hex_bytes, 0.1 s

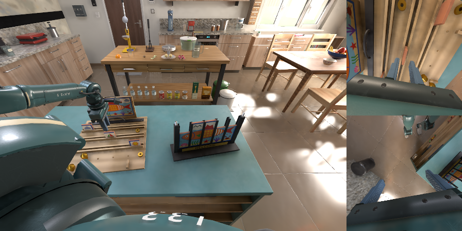R 362 164 20, 0 100 0, -83 0 56, 110. L -335 481 490, 0 100 0, 11 1 -99, 27. Base. Head 34 40. Camera 582, 0 64 76, 100 0 0

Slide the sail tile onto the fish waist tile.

8008008008008008000007FB80080E800800800C1A800800800800800
